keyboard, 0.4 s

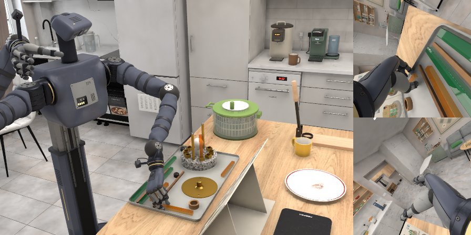R -370 219 960, 92 13 -37, -37 -5 -93, 96, tips 15 -12 123, 21 106 124, 4 106 125, -13 107 122, -28 104 102. L -95 848 1128, 48 85 -24, 44 0 90, 10, tips 15 -29 125, 15 -65 126, 7 -44 74, -10 -40 66, -21 -39 59. Camera 866, -2 40 92, 100 6 0

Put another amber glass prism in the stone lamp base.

L> x8 thumb 0 -5 0 index 1 6 0
